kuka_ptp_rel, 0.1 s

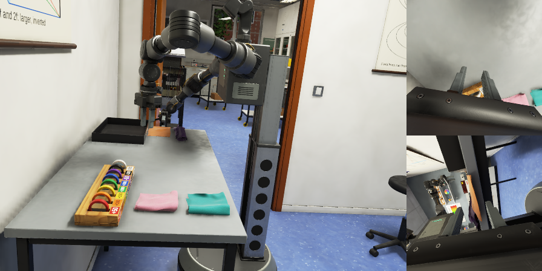R joints 45 55 -96 52 -4 90 -55, 428 -398 4, -1 100 -9, 0 -9 -100, 49. L joints 113 46 -122 119 -69 7 29, 459 327 167, 0 0 -100, -76 65 0, 33. Torso joints 800. Base. Camera 336 1621 464, -8 -97 -25, -99 6 9

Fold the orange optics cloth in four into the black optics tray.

R: PTP_REL {A1 0.01, A2 0.21, A3 0.05, A4 0.93, A5 -0.02, A6 -0.73, A7 0.00}
R: GRIP(46.1)
L: PTP_REL {A1 0.02, A2 0.04, A3 0.00, A4 0.06, A5 0.00, A6 -0.02, A7 0.02}
